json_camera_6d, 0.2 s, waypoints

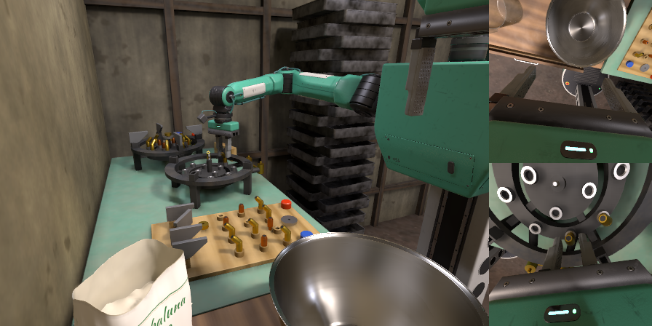R -76 -35 1046, 1 95 32, -81 -18 56, 28. L 227 -51 281, 1 95 32, -40 -29 87, 110. Base. Camera 420, 0 -95 -32
{"right": {"position": [-0.076, -0.035, 1.046], "rotation": [-0.588, 0.264, -0.765, -0.809, -0.184, 0.558], "gripper": 0.028}, "left": {"position": [0.227, -0.051, 0.281], "rotation": [-0.917, 0.134, -0.376, -0.399, -0.292, 0.869], "gripper": 0.110}, "base": [0.000, 0.000, 0.000]}

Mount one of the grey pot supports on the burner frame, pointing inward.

{"right": {"position": [-0.080, -0.071, 1.016], "rotation": [-0.581, 0.265, -0.770, -0.814, -0.181, 0.552], "gripper": 0.028}, "left": {"position": [0.227, -0.051, 0.281], "rotation": [-0.917, 0.134, -0.376, -0.399, -0.293, 0.869], "gripper": 0.110}, "base": [0.000, 0.000, 0.000]}
